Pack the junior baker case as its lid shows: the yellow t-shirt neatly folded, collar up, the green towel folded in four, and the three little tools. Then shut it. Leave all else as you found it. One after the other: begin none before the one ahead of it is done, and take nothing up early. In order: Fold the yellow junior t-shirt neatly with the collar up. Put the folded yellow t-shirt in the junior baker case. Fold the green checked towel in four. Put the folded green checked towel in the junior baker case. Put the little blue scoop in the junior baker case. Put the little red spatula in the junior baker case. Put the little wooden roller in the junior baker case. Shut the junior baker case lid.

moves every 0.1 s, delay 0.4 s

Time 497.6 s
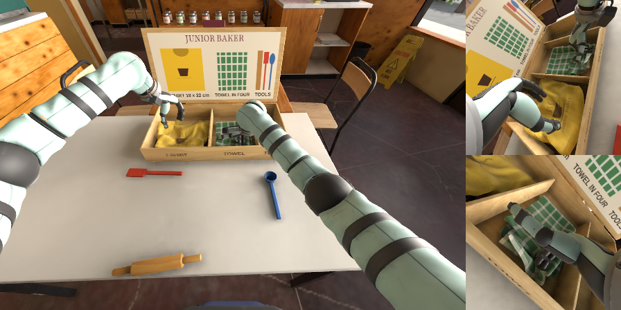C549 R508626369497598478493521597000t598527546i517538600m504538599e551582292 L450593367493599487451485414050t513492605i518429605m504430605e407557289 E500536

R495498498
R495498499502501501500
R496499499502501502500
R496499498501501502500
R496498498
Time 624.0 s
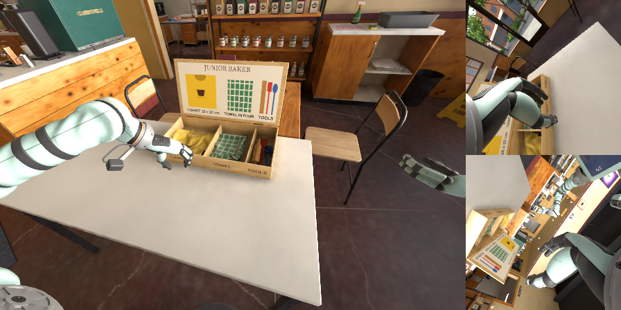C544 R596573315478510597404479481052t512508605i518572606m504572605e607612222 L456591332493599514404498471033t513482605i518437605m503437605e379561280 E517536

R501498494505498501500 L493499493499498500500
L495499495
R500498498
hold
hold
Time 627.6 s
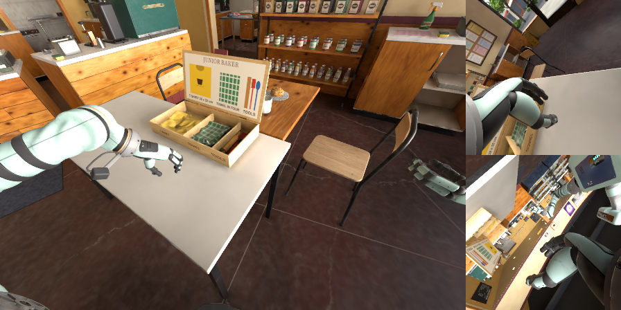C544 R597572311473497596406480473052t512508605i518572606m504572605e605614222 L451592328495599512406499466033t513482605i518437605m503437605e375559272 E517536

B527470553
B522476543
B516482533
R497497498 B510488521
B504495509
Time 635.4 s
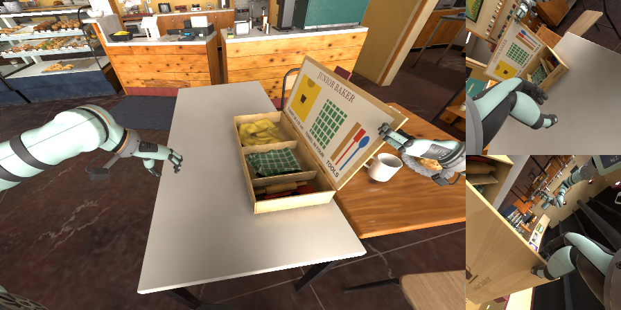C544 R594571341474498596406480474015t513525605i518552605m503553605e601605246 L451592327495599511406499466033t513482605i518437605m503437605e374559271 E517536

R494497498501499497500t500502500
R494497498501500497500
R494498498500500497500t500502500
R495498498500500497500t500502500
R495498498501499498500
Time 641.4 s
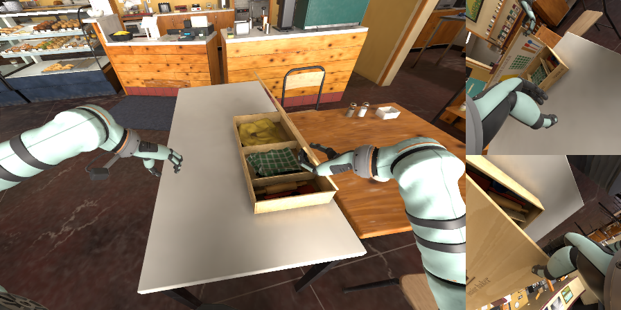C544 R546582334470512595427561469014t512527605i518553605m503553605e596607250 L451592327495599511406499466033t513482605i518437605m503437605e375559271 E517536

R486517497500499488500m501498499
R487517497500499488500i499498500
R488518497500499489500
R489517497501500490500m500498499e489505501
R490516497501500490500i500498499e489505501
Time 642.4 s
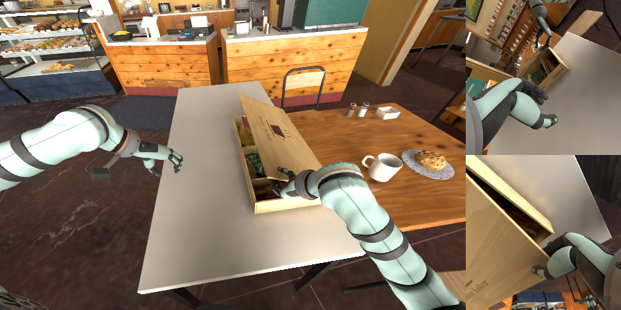C544 R529603331475522594462587470013t512527605i517552606m504552606e588609253 L451592327495599511406499466033t513482605i518437605m503437605e375559271 E517536

R496511497500500493500
R497510498500500495500i501499499
R498508498500500495500m500498500
R498507498500500495500
R499507498500500496500
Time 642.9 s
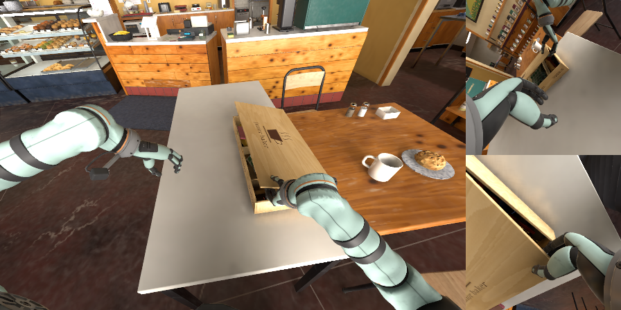C544 R525611331479526594477593470013t512527605i517552605m503552605e585610254 L451592327495599511406499466033t513482605i518437605m503437605e375559271 E517536

R499506498501500496500e496503498
R499505498500500497500i499498500m500497499e495503499
R500505499500500497500
R500504499500500497500
R500501499i500497499
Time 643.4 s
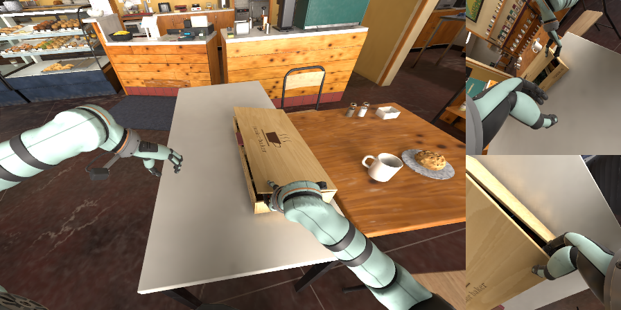C544 R524617331481527594487594470013t512527605i518553605m504553605e583611254 L451592327495599511406499466033t513482605i518437605m503437605e375559271 E517536

R500499499
Rm500497499
hold
hold
R500499498500500499500
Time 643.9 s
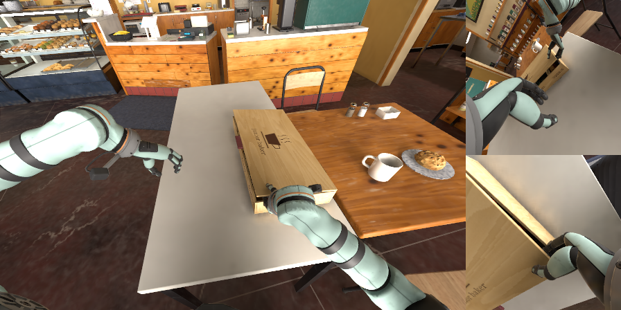C544 R523620331483528594492595470013t512527605i518552605m503552605e581612254 L451592327495599511406499466033t513482605i518437605m503437605e375559271 E517536

R500500497501499498500
R500500497501499498500i500498500
R501500496500500498500
R501501496500500498500
R500501495500500498500
R500501495500500498500
R500501496500500498500
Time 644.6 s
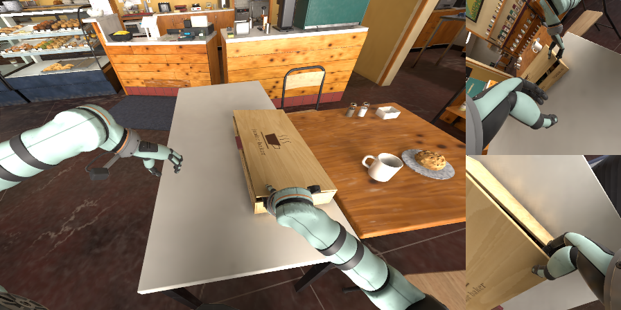C544 R523621330483528594494595471013t512527605i518552605m503552605e581612254 L451592327495599511406499466033t513482605i518437605m503437605e375559271 E517536

R501501496500500498500
R501501495500500498500
R500501496500500498500i499499500
R500500496500500498500m500501501
R501500496i500501500m500503501
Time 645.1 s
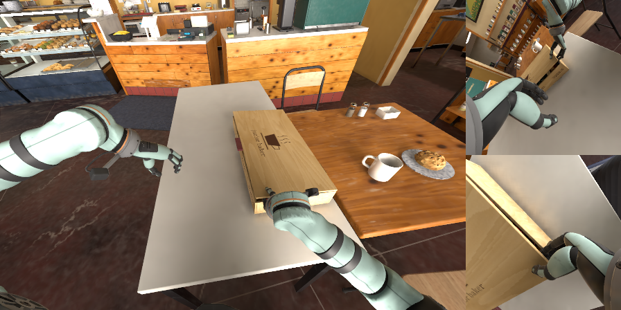C544 R523623329484529594498596471012t512527605i518552605m503551605e581612253 L451592327495599511406499466033t513482605i518437605m503437605e375559271 E517536

R501500497
Ri501501500m500503500
R501499498i500501500m500502500
Rm500502500
R500499498
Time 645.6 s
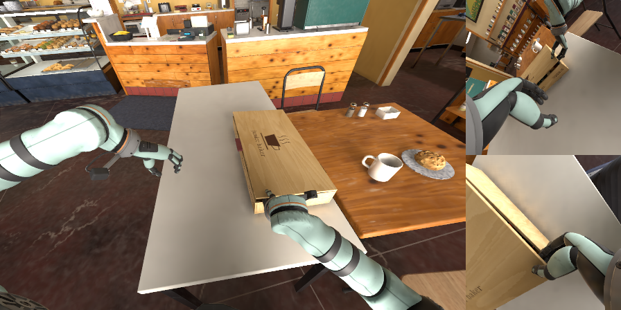C544 R523624327485529594501596471011t512527605i517551605m503549605e581613253 L451592327495599511406499466033t513482605i518437605m503437605e375559271 E517536

R500499498
R501499498i500499500m500502501
R501499498
R501500498
R501500498
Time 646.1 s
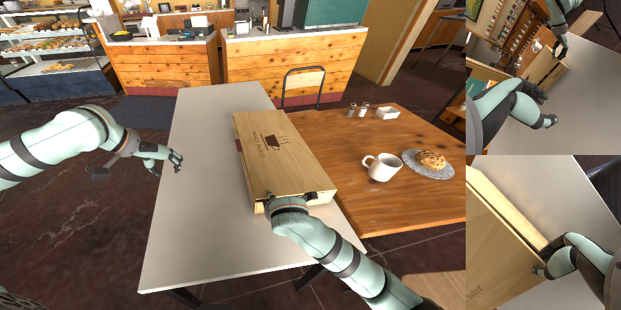C544 R523624327485529594501596470013t512527605i518553606m503552605e581613252 L451592327495599511406499466033t513482605i518437605m503437605e375559271 E517536

R501499498
R501499498i500499499
Rm500502500
R500500498i500498499
hold
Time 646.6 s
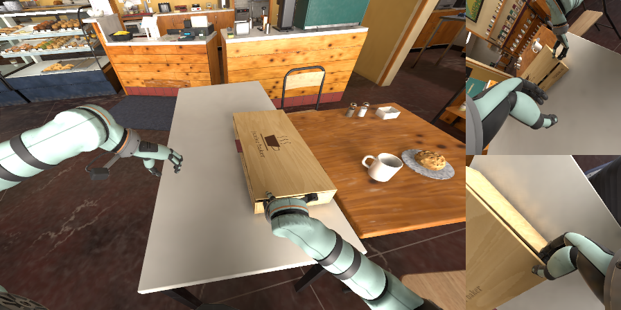C544 R523625326485529594501596471013t512527605i518553606m503552605e581613252 L451592327495599511406499466033t513482605i518437605m503437605e375559271 E517536

R501499498
R501499498
Rm500502501
R501500499
Ri500499500
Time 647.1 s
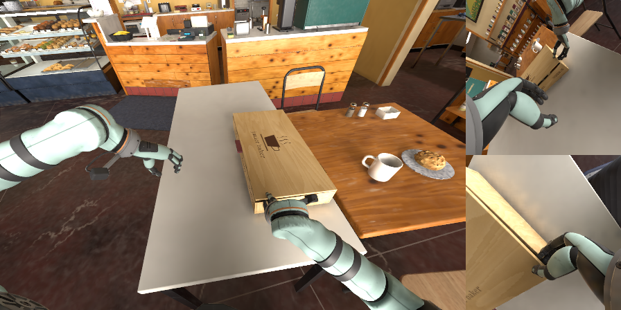C544 R523625325485529594501596471013t512527605i518552605m504552605e581614252 L451592327495599511406499466033t513482605i518437605m503437605e375559271 E517536

R501500498
hold
hold
R500500499m500503502
Ri500500501
R500499500
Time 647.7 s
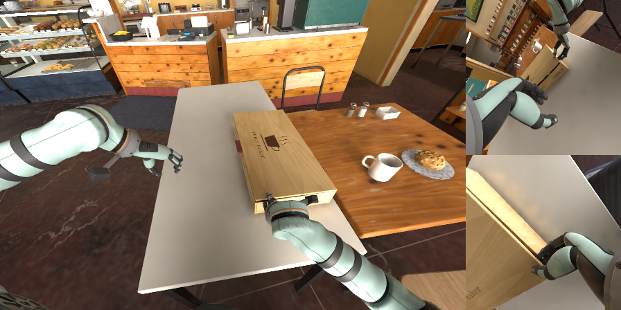C544 R523626325485529594501596471012t512527605i518551605m504551605e582614251 L451592327495599511406499466033t513482605i518437605m503437605e375559271 E517536

R501499499
Ri500501500
R500499499
R500499498i501502500m499502500
hold
Rm499501500
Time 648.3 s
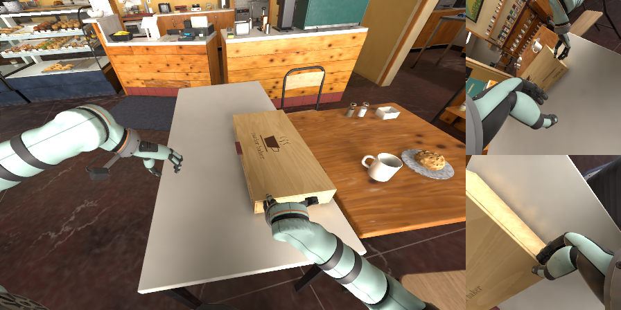C544 R523626325485529594501596471013t512527605i518551606m504553606e582614251 L451592327495599511406499466033t513482605i518437605m503437605e375559272 E517536

Ri499500500m500499500
Rm501498500
Rm501498499
R501498498t500498500i500502500m501500499 Lt500504500i500498500m500498500
R502498495t500492500i500508500m500507499 Lt500510500i500493500m500493500
R502498492t500487500i500513500m500513500 Lt500515500i500488500m500487500
R501498490t500483500i500516500m500514501 Lt500516500i500485500m500485500
R502498489t500482500i500517500m500516501 Lt500512500
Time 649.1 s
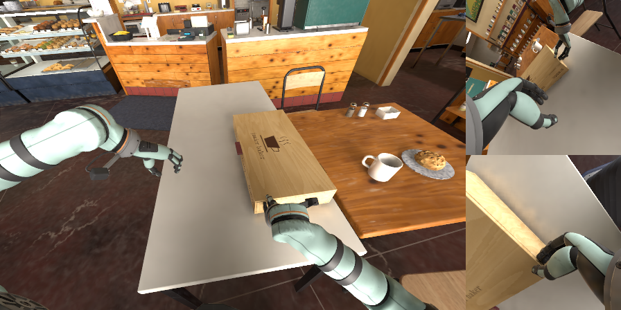C544 R523626324485529594501596471013t512527605i517552606m504553606e582614250 L451592327495599511406499466033t513482605i518437605m503437605e375559271 E517536

R502497487t500483500i500516500m500517500
R503495486e500505491
R504492485
R505488484
R507484484
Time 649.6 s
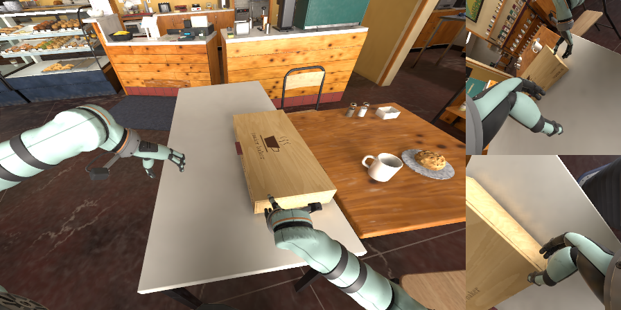C544 R524626320485529594501596471047t512510605i518570606m504568606e583615248 L451592327495599511406499466066t513500605i518421605m503421605e375559271 E517536

R508481485
R509481486499500502500
R510481486497500505500
R510480487496500507500e501501496
R510480489496500508500e502500498
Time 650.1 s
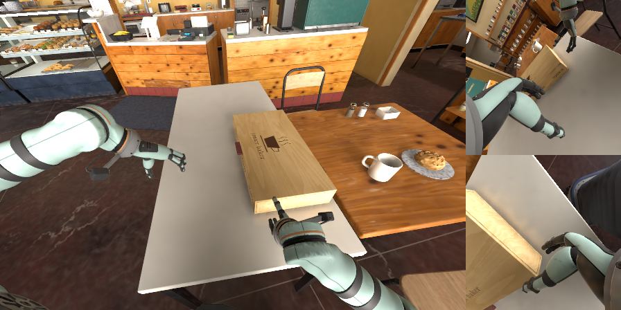C544 R526621312485529594501596471070t512498605i518580606m504581605e584618243 L451592327495599511406499466070t513502605i518419605m503420605e375559271 E517536

R510482490496500508500e505497501
R510483492496500507500e509495504
R509484493497500506500e510493505
R508486494498500505500e511493504
R507488496498499504500e510493504
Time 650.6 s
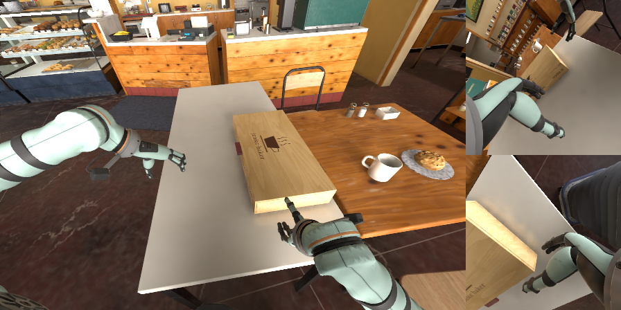C544 R531611305481533593492593465070t512498605i518580606m504581605e585618241 L451592327495599511406499466070t513502605i518419605m503420605e375559272 E517536

R507490496498499503500e509493504
R506491497498500503500e507494503
R504492498499500503500
R503495498
hold
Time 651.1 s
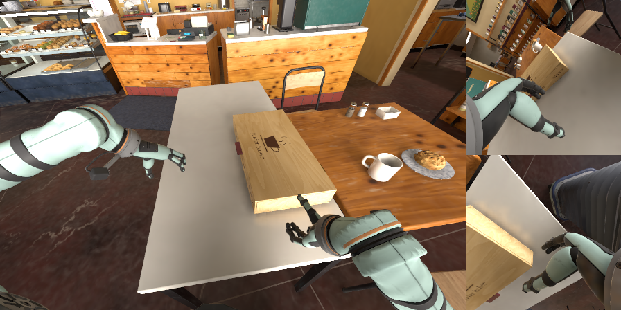C544 R536604302477536590483590460070t512498605i518580606m504581605e591615243 L451592327495599511406499466070t513502605i518419605m503420605e375559271 E517536

hold
R500498499
hold
hold
hold
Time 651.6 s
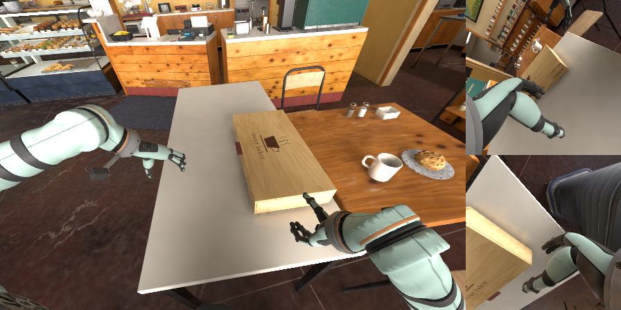C544 R538601301475537590479588458070t512498605i518580606m504581605e593613244 L451592327495599511406499466070t513502605i518419605m503420605e375559271 E517536

hold
L502498498
hold
hold
hold
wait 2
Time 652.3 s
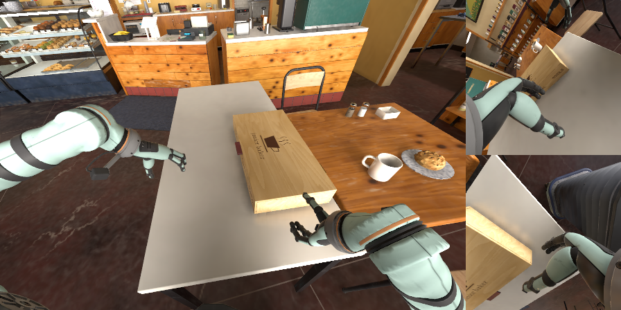C544 R537601301475537590479588458070t512498605i518580606m504581605e594613244 L451591327495599512406499466070t513502605i518419605m503420605e375559272 E517536

hold
hold
hold
hold
hold
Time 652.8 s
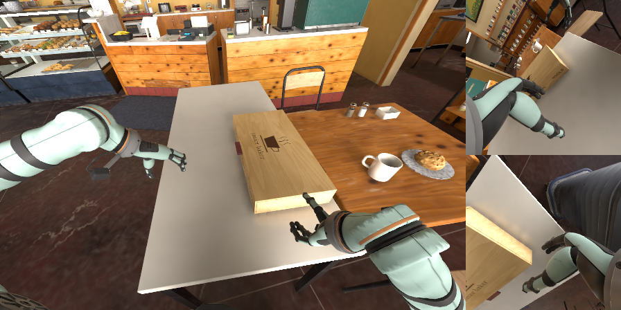C544 R537601301475537590479588458070t512498605i518580606m504581605e594613244 L451592327495599511406499466070t513502605i518419605m503420605e375559272 E517536

hold
hold
hold
hold
hold
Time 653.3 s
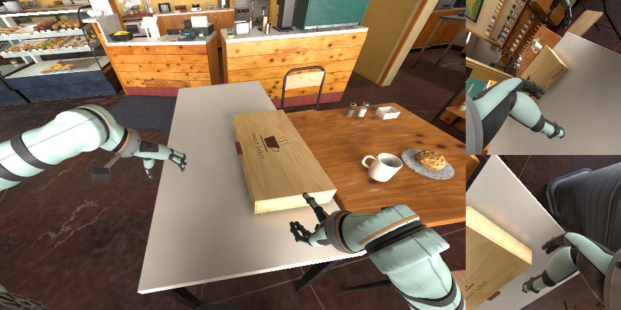C544 R537601301475537590479588458070t512498605i518580606m504581605e594613244 L451592327495599511406499466070t513502605i518419605m503420605e375559272 E517536

done
